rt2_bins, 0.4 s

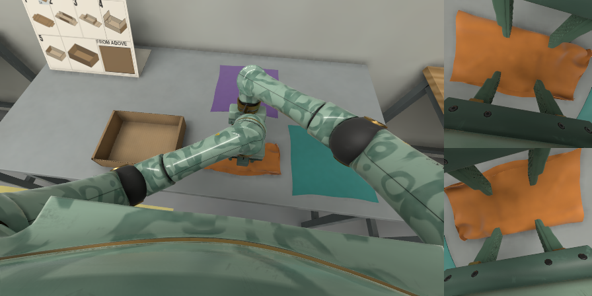R 455 -28 824, -28 -1 -96, -2 100 -1, 60. L 375 -25 825, 17 -1 -99, 0 -100 1, 61. Base. Head 7 63. Camera 113 7 1400, 45 5 -89, 12 -99 0

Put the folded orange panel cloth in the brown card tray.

0 124 125 119 128 128 128 115 125 126 118 128 128 128 114 128 128 128 128 128
